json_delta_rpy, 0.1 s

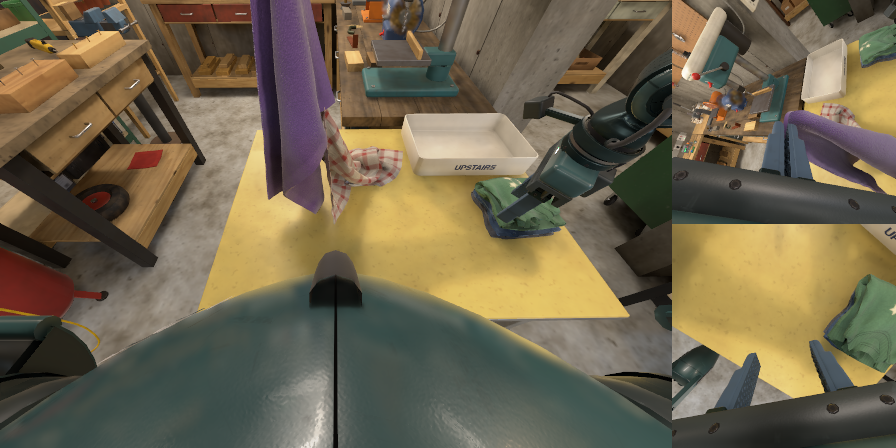R 366 -314 1019, 15 7 -99, 74 -67 6, 58. L 497 90 1371, 61 -64 -47, -61 -1 -79, 3. Base. Head 0 54. Camera 102 0 1324, 58 0 -81, 0 -100 0

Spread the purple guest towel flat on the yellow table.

{"right": {"position": {"x": 2.3, "y": 4.2, "z": 3.4}, "rotation": {"roll": 1.2, "pitch": -1.0, "yaw": 0.2}}, "left": {"grip": 0.00}}
